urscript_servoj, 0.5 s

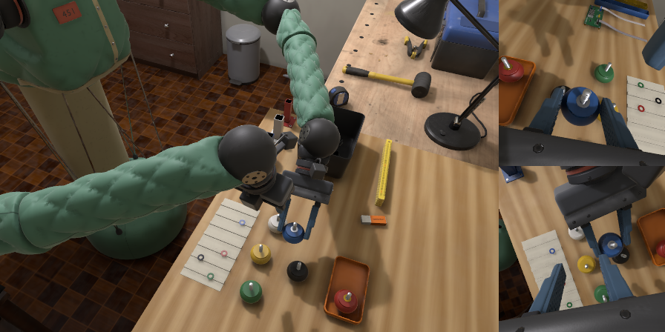R joints 72 43 -63 90 -92 89 -46, 878 -217 196, 4 32 -95, 100 0 4, 44. L joints 77 16 -85 73 105 -40 -36, 936 -197 108, 15 -77 -62, -98 -19 -1, 48. Torso joints 692. Camera 1058 -591 779, -34 56 -75, 86 52 0
servoj([1.2631, 0.7468, -1.1069, 1.5767, -1.6000, 1.5551, -0.8072]) # right
rq_move(152) # right
servoj([1.3362, 0.2878, -1.4894, 1.2750, 1.8253, -0.7039, -0.6368]) # left
rq_move(143) # left
set_torso([0.692])

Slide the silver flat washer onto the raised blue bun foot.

servoj([1.2605, 0.7639, -1.1026, 1.5939, -1.5910, 1.5602, -0.8055]) # right
rq_move(117) # right
servoj([1.4052, 0.2420, -1.6575, 1.1978, 1.5306, -0.4879, -0.1054]) # left
rq_move(160) # left
